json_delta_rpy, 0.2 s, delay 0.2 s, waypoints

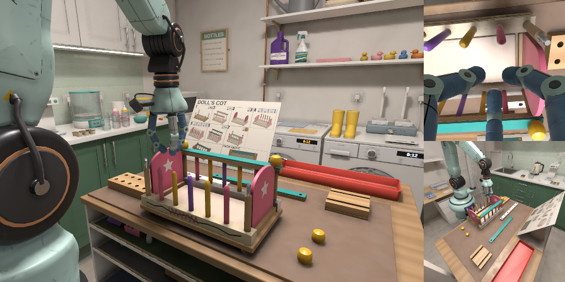R 344 82 190, 1 -1 -100, 58 81 0, 21, tips 0 -19 146, 16 9 146, -16 9 146. Base. Camera -90 -329 354, 81 54 -24, 55 -84 -1

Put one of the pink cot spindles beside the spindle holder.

{"arm": {"position": {"x": -30.7, "y": 13.4, "z": -20.1}, "rotation": {"roll": 0.4, "pitch": 0.3, "yaw": 4.5}, "grip": 0.16, "thumb": {"thumb_x": 0.0, "thumb_y": -0.7, "thumb_z": 0.3}, "index": {"index_x": 1.4, "index_y": 0.7, "index_z": 0.5}, "middle": {"middle_x": -1.3, "middle_y": 1.0, "middle_z": 0.7}}, "base": {"forward": -0.7, "left": -0.4, "turn_left": 0.0}}
